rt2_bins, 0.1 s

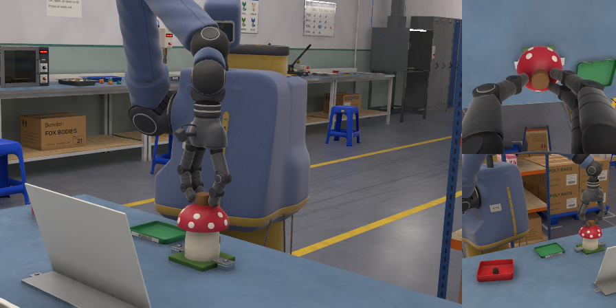R 633 234 957, 0 0 -100, -43 -90 0, 39, tips 0 -32 177, 15 30 178, -15 30 178. Camera 1955 883 1309, -90 -40 -17, -41 91 3

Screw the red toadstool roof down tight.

0 128 128 128 128 128 167 190 128 128 128 128 128 128 128 128 128
